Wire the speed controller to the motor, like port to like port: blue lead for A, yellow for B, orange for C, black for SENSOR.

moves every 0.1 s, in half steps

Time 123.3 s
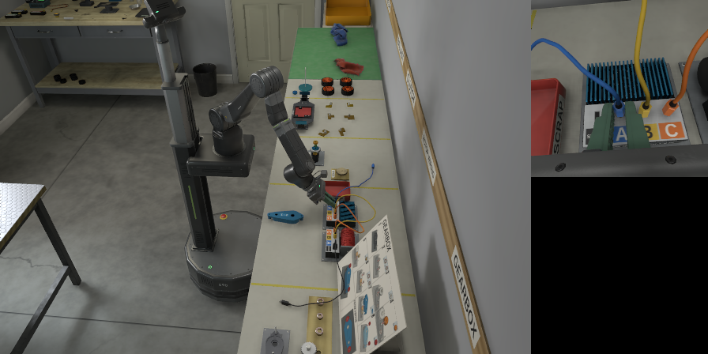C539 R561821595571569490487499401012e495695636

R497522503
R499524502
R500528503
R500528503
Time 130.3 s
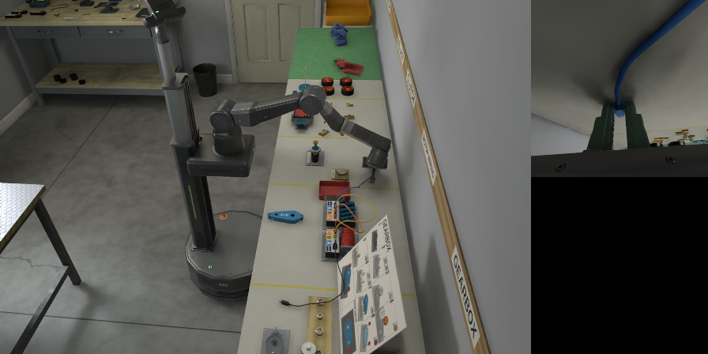C539 R618834675514571569402500520012e542735667

R497480500
R494454498
R488422490
R480404480
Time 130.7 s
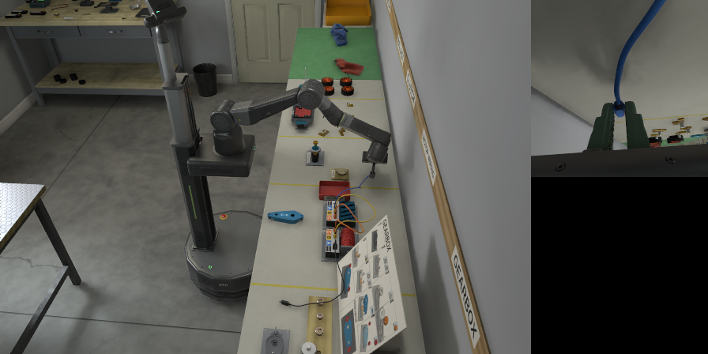C539 R616823674514571569402500520012e540728667

R468392470
R460388461498500499500
R453392453490498494500
R450398448478494486500
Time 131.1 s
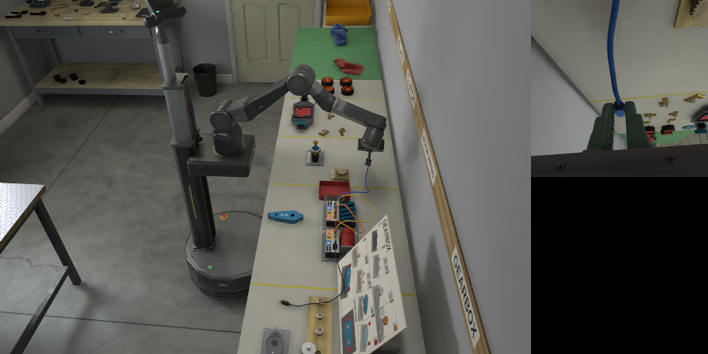C539 R608800665517574565402505519012e529710666

R451406446461490478500
R455412444449486473500
R458420447442484475500
R461426447440482478500
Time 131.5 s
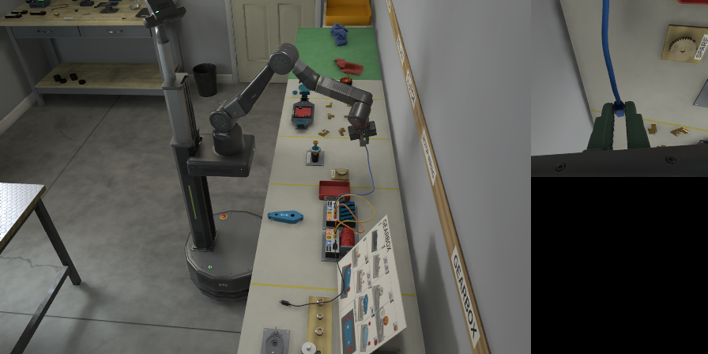C539 R598782653526589538404527503012e513689672

R460428445440480481500
R457426443439476485500
R449428436440472491500
R441430430441468495500
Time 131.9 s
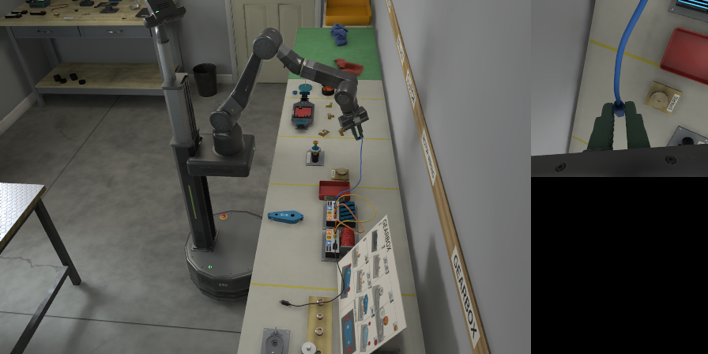C539 R588767639532595503409531472012e497676680

R432434422448464500500
R425438416455460507500
R420446412465456510500
R419452413474454509500
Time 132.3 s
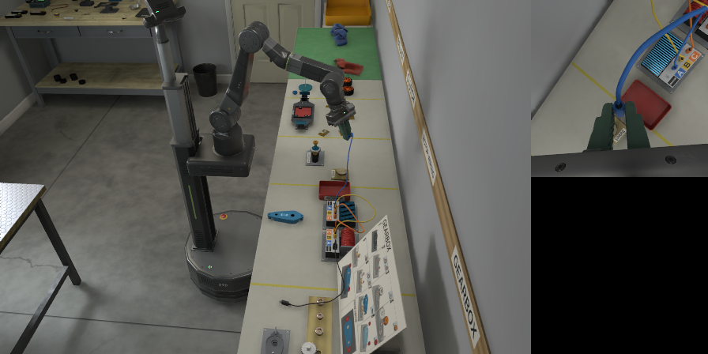C539 R572755621530594484423515439012e484669681

R420458412482454506500
R427462407489452501500
R443468397492452491500
R463476388491454482500
